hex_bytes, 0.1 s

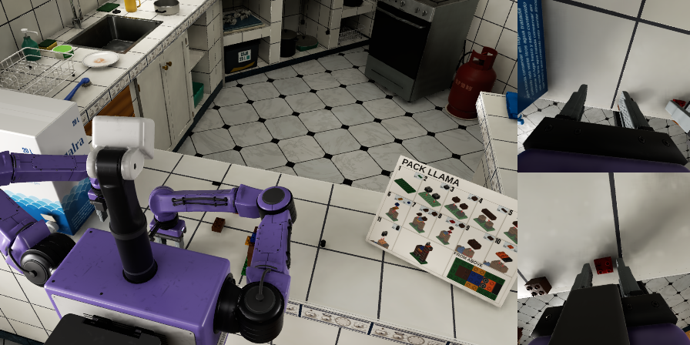R -255 1063 881, 0 100 0, 96 0 -28, 46. L -447 1012 961, 0 100 0, 97 0 -26, 58. Base. Camera 1084, 1 65 76, 100 -2 0

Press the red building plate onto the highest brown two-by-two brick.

80080480280080080081A80080080080080080060F800800800
